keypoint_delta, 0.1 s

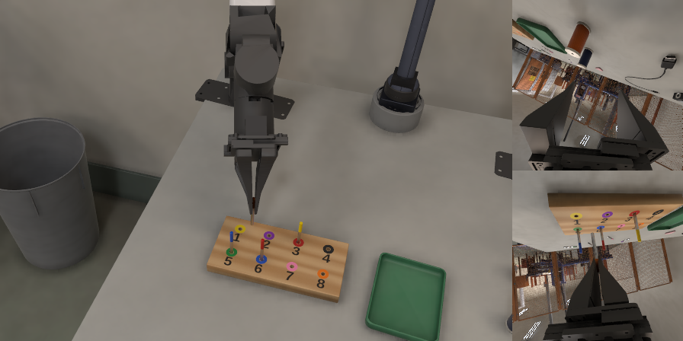R 14 600 526, 3 58 -81, 100 1 5, 4. L 505 584 465, -54 54 -64, 83 22 -51, 75. Camera 1539, 2 71 71, 100 -3 0

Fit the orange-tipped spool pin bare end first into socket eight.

R523500482516501500507501502
